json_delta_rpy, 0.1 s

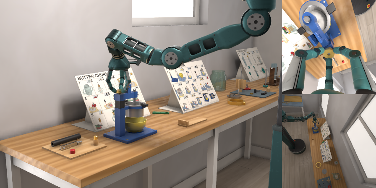R 624 199 235, 0 0 -100, -55 83 0, 29, tips 0 -23 151, 19 11 152, -19 11 151. Base. Camera -596 1305 567, 68 -70 -21, -71 -70 0

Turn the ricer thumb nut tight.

{"arm": {"position": {"x": -0.3, "y": 0.6, "z": 0.1}, "rotation": {"roll": 0.0, "pitch": -0.1, "yaw": 10.1}, "grip": 0.21, "thumb": {"thumb_x": 0.0, "thumb_y": -2.0, "thumb_z": 0.0}, "index": {"index_x": 1.0, "index_y": 1.6, "index_z": 0.3}, "middle": {"middle_x": -0.7, "middle_y": 1.4, "middle_z": 0.2}}}
